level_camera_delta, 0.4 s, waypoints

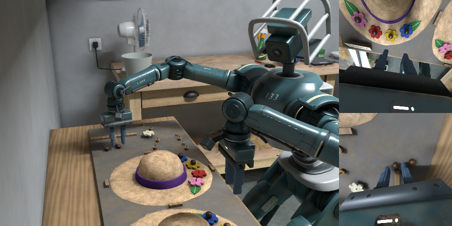R -210 599 1335, 0 100 0, -90 0 -44, 31. L 155 499 838, -1 100 1, -25 -1 97, 40. Base. Camera 639, -1 34 94, 100 2 0

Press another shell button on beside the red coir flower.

R500515500500500500500 L500500500 B500500500
